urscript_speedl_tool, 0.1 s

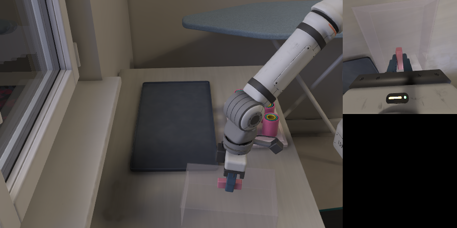R 120 732 740, -9 100 1, -15 0 -99, 15. Camera 821, -2 57 82, 100 4 0

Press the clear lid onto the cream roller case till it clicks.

speedl(in_tool([-0.011, 0.000, -0.121, 0.00, 0.00, 0.00]), a=5)
rq_move(233)
